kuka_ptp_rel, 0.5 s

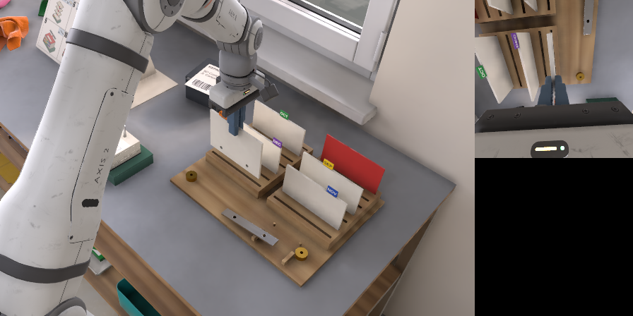R joints -10 37 95 -2 46 -69, 633 91 155, 3 -2 -100, -98 17 -4, 4. Torso joints 480. Camera -30 -309 826, 62 36 -70, 56 -83 6

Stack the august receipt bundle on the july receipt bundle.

PTP_REL {A1 -12.25, A2 -7.08, A3 12.66, A4 -27.63, A5 -13.60, A6 35.84}
GRIP(0.0)
